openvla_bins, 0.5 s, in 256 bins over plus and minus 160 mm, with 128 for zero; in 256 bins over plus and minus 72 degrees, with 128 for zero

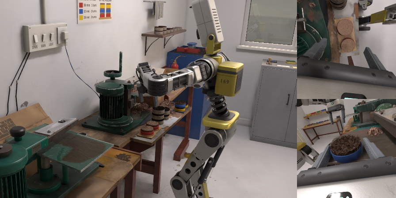R 18 -75 2122, -23 32 -92, -97 -12 20, 84. L 2 18 1787, 12 87 47, 73 25 -64, 100. Base. Camera 1518, 5 -95 -30

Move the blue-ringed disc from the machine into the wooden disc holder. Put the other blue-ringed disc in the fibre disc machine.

87 123 139 125 147 135 196 129 123 129 128 128 128 231 128 128 128
